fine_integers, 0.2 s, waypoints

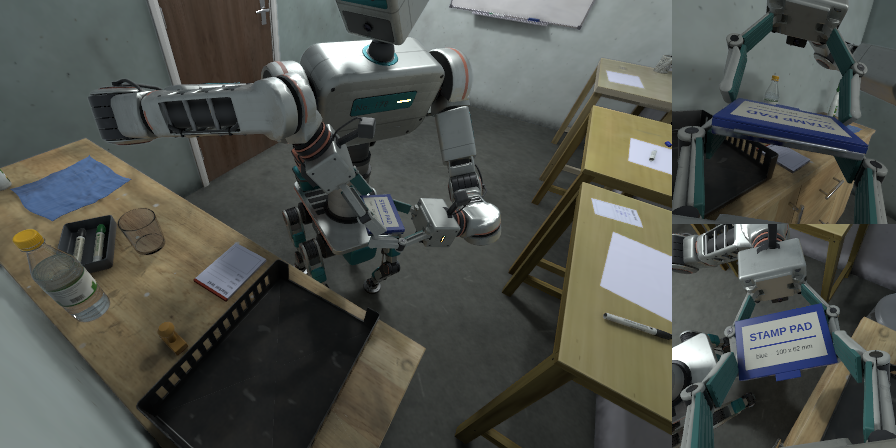R 518 -235 234, 19 59 -79, 95 -30 0, 108. L 518 -234 199, -31 -95 10, -95 31 0, 108. Camera 895 -519 632, -63 35 -69, 43 90 6
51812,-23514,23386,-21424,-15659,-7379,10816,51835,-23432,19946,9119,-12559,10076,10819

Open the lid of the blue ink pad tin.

51875,-23308,24601,-21427,-15641,-7397,9694,51764,-23514,20050,9101,-12570,10098,9710
